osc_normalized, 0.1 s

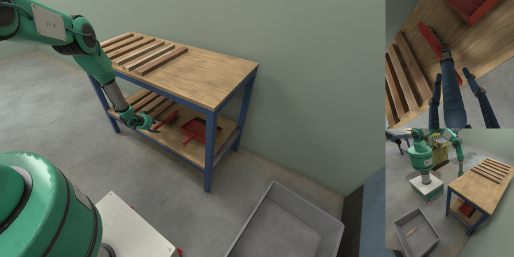R 773 337 375, 67 1 -74, 1 -100 0, 76. Camera 178 -434 1274, 56 43 -71, 59 -81 -3

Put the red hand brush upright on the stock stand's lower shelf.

[-0.085, 0.003, 0.089, 0.000, 0.000, 0.000, -0.19]
